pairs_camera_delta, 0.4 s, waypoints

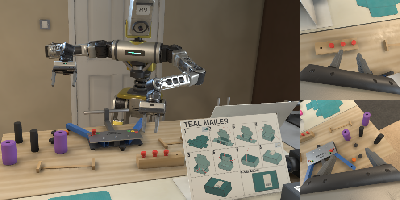R -436 -81 1639, 1 90 -43, -100 -2 -6, 92. L -1 131 1424, -10 95 -28, -99 -7 12, 43. Base. Camera 670, 4 -96 -28

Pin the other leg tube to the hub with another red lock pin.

R: position x=+0 y=+0 z=+0 | L: position x=+76 y=+6 z=-45 rotation rx=-1.3 ry=-9.4 rz=-3.0 grip=+3 | base forward=+0 left=+0 turn_left=+0.0
